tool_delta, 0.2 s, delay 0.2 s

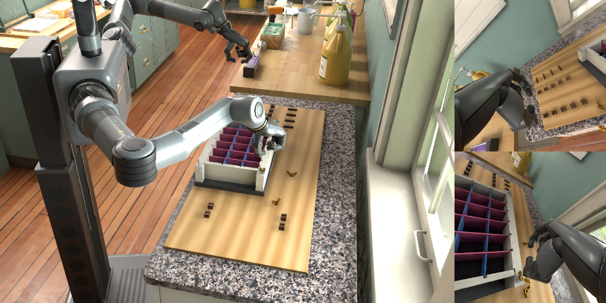R 125 737 1112, 0 100 1, 76 0 65, 9, tips 17 29 107, 25 64 109, 6 44 75, -13 40 67. L 47 656 1641, -1 100 1, -100 -1 5, 9, tips 17 -29 108, 25 -64 109, 6 -44 75, -13 -40 67. Base. Camera 874, 0 55 84, 100 0 0

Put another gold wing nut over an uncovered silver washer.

R502502500500500499499t500500500i500500500m500500499r500500499 L498501501500500500501t500500500i499500500m500500500r500500500 B500500550
